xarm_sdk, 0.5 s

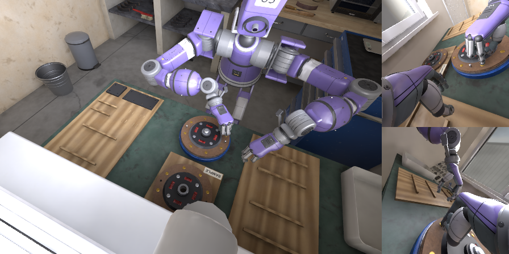R 449 61 55, 23 27 -93, 62 70 36, 0, tips 21 44 80, 17 47 124, 6 44 74, -10 40 66. L 522 188 73, 0 0 -100, -69 72 0, 43, tips 14 -18 124, 23 -75 126, 6 -76 126, -10 -40 66. Base. Camera 960 51 730, -57 -17 -80, -39 92 7
right.set_servo_cartesian([449.4, 60.7, 54.5, 159.0, -0.1, 138.8])
right.set_gripper_position(0)
right.move_thumb(20.8, 44.2, 80.4)
right.move_index(17.4, 46.7, 124.1)
right.move_middle(6.1, 43.6, 74.3)
right.move_ring(-10.2, 40.3, 66.4)
left.set_servo_cartesian([521.6, 187.7, 72.7, 179.9, 0.2, -136.1])
left.set_gripper_position(378)
left.move_thumb(14.4, -18.0, 124.3)
left.move_index(23.3, -75.4, 125.6)
left.move_middle(6.3, -75.9, 125.7)
left.move_ring(-10.1, -40.3, 66.0)
base.move(0.0, 0.0, 0.0)

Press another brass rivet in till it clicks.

right.set_servo_cartesian([448.2, 59.3, 34.0, 159.0, -0.1, 138.8])
right.move_thumb(20.8, 44.3, 80.4)
right.move_index(17.3, 48.1, 124.3)
right.move_middle(5.9, 43.3, 74.0)
right.move_ring(-9.9, 39.7, 67.0)
left.set_servo_cartesian([521.7, 188.0, 72.4, 179.9, 0.2, -136.1])
left.set_gripper_position(382)
left.move_thumb(14.5, -18.3, 124.3)
left.move_index(23.3, -76.0, 125.6)
left.move_ring(-10.1, -40.3, 66.1)
base.move(-0.1, 0.1, 0.0)
